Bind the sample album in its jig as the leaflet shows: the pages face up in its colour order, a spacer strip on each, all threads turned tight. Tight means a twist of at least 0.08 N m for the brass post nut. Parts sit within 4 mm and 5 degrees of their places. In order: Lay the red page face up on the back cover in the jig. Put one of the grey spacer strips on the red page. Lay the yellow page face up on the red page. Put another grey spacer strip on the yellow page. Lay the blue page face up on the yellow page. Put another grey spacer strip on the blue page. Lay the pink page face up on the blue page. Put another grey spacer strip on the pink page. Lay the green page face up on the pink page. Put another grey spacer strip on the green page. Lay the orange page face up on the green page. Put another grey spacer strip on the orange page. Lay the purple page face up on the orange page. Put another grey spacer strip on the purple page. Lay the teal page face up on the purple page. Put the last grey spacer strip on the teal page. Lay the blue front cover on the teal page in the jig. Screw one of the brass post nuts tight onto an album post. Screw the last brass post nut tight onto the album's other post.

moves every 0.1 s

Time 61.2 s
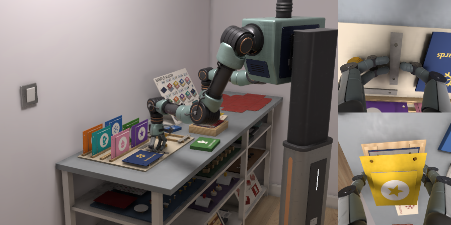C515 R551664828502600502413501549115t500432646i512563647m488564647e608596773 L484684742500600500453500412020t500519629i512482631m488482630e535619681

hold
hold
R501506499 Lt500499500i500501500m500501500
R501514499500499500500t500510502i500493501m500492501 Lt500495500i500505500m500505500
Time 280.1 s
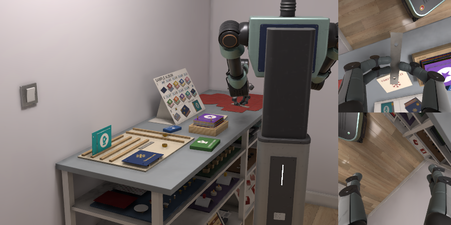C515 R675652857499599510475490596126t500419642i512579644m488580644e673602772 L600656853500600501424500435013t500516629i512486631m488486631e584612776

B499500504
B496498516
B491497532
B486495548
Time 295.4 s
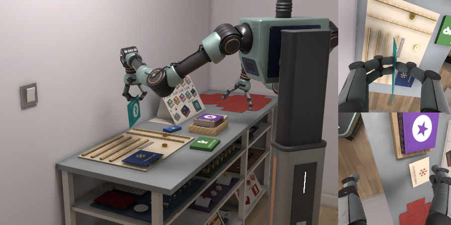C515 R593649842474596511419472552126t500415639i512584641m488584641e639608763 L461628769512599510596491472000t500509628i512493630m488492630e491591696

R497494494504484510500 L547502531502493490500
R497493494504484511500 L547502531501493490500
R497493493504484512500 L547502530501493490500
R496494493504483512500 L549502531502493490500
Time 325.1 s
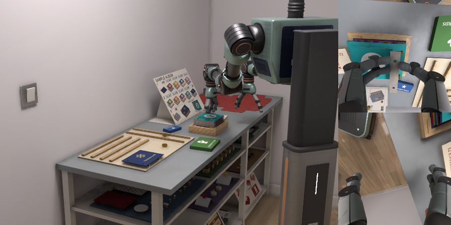C515 R610656842505600501431503572126t500419642i512580643m488580643e644596770 L555657821500600500452500412014t500517629i512485630m488485631e569601741

L497506482501500502500
L499508489
L500510496
L500511499
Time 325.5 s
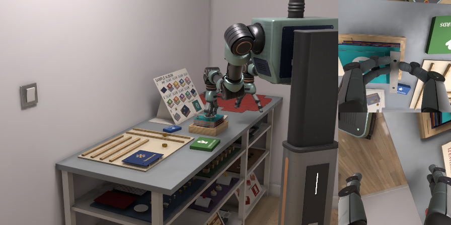C515 R610656842505600501431503572126t500419642i512580643m488580643e644596770 L554661816498600501452500412014t500517629i512485630m488485631e570605737

L500509499
L500505498
hold
hold
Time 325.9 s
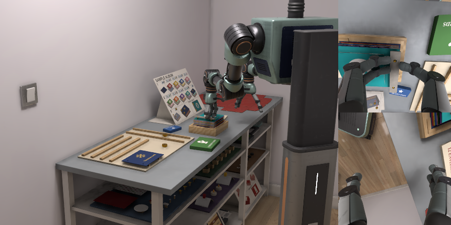C515 R610656842505600501431503572126t500419642i512580643m488580643e644596770 L554664816498600501452500412014t500516629i512485630m488485631e570605736

L501499499
hold
hold
L500502499
L500507500
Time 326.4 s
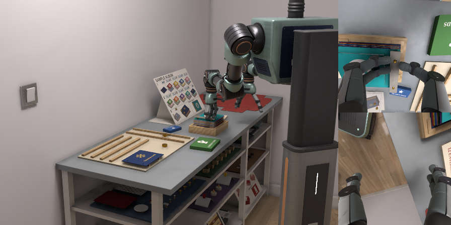C515 R610656842505600501431503572126t500419642i512580643m488580643e644596770 L554664816498600501452500412014t500516629i512485630m488485631e570605736

L500507500
L501503499501500500500
hold
L501499498
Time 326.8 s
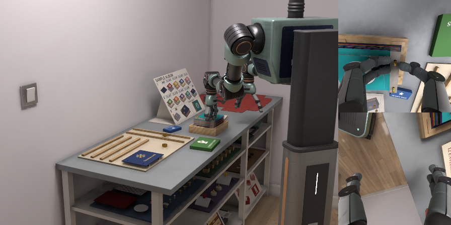C515 R610656842505600501431503572126t500419642i512580643m488580643e644596770 L554667816498600502452500412014t500516629i512485630m488485631e570605736

hold
hold
hold
L500498500
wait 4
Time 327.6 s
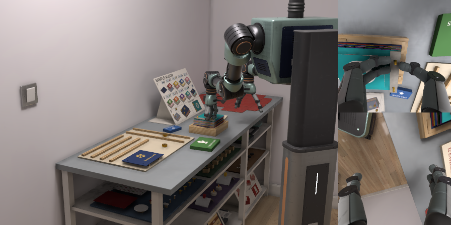C515 R610656842505600501431503572126t500419642i512580643m488580643e644596770 L554666816498600502452501412014t500517629i512485630m488485631e570605736

R501499497500503500500 Lt500498499i500502499m500502499
R501499496500507501500 L501498499t500499500i500501500m500501500
R501498494500511502500 L501497499t500501500i500499500m500499500
R502498493500513502500 L501495499t500503500i500497500m500497500
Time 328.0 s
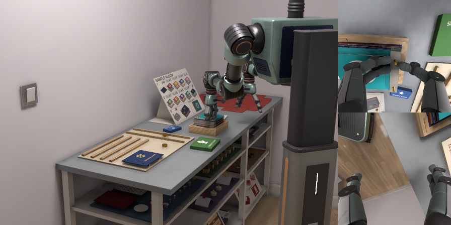C515 R610656841504600500437502578126t500419642i512580643m488580643e645598769 L554666816498600502452501412014t500517630i512485630m488486631e570605736

R502498492500515502500 L500489499t500505500i500495500m500495500
R502499492500516501500 L498482497t500508500i500491500m500491500
R501498493500515501500 L489479490t500508500i500492500m500491500
R501499493500513502500 L477480482t500505500i500494500m500494500
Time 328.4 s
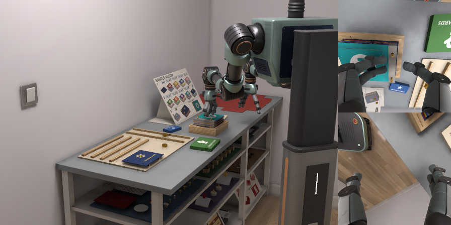C515 R611656838501600500458501591126t500419642i512580643m488580643e645600766 L551659814498600502452501412032t500525630i512477630m488476631e570606736

R501498494500511502500 L464488473499500499500
R501499495500507501500 L458497469
R500499497500504500500 L456501467498499499500
L459501469
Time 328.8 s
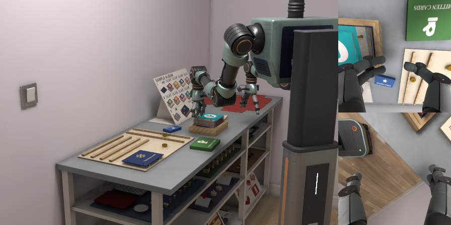C515 R611656836500600500467500594126t500419642i512580643m488580643e646602765 L536657803499600501453500412035t500527630i512475630m488475631e559612727

L468500476
L477500482
L490499491500500499500
hold
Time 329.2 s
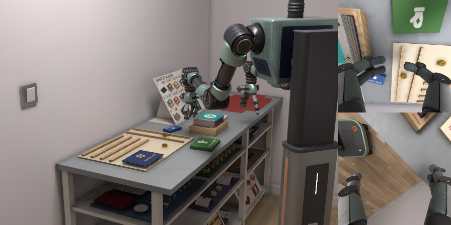C515 R611656836500600500467500594126t500419642i512580643m488580643e646602765 L526658796500600500453500412035t500527630i512475630m488475631e551614721

hold
hold
hold
hold
R500498499
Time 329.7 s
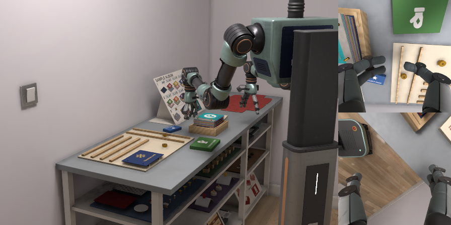C515 R611656837500600500467500594126t500419642i512580643m488580643e646602765 L526658796500600500453500412035t500527630i512475630m488475631e551614721

hold
R500499499
hold
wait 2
B498505506
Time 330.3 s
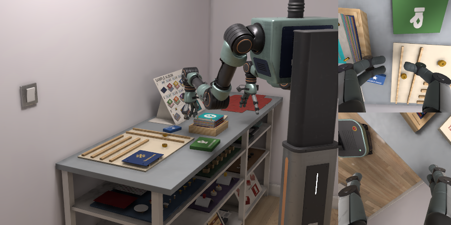C515 R611656837500600500467500594126t500419642i512580643m488580643e646602765 L526658796500600500453500412035t500527630i512475630m488475631e551614721

B495514516
B492524527
B488534538
L495500496 B484543548
